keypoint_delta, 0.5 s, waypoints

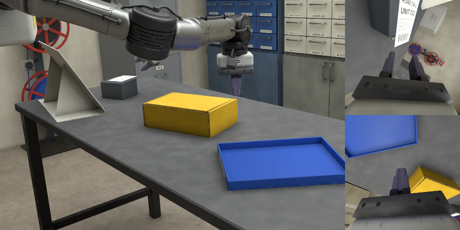R 158 312 1262, 0 100 0, -100 0 1, 0. L -161 352 2023, -66 62 42, -52 -79 33, 36. Base. Camera 484, -2 28 96, 100 7 0

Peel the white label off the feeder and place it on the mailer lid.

R499500500505499499496499499 L482540514500500500500500500 B500500500
